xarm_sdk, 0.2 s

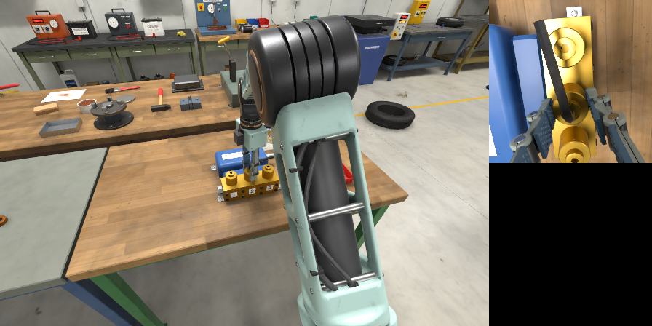R 548 96 982, 0 0 -100, -92 -40 0, 40. Base. Camera 4 132 1486, 76 -2 -65, -3 -100 0
arm.set_servo_cartesian([548.3, 95.6, 981.7, -179.9, 0.2, -66.5])
arm.set_gripper_position(247)
base.move(0.0, 0.0, 0.0)

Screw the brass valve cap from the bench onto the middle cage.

arm.set_servo_cartesian([547.3, 95.6, 980.7, -180.5, -0.1, -66.8])
arm.set_gripper_position(184)
base.move(0.0, 0.2, 0.0)
